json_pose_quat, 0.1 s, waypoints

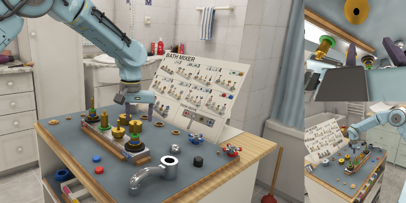R 624 40 894, 0 0 -100, 73 -69 0, 60. Base. Camera 188 -541 1179, 64 70 -30, 75 -66 4
{"arm": {"position": [0.624, 0.040, 0.894], "rotation": [0.000, -0.919, -0.395, 0.002], "gripper": 0.060}, "base": [0.000, 0.000, 0.000]}

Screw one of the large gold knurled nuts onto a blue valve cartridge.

{"arm": {"position": [0.631, 0.053, 0.891], "rotation": [0.001, -0.890, -0.455, -0.001]}, "base": [0.001, 0.000, 0.000]}
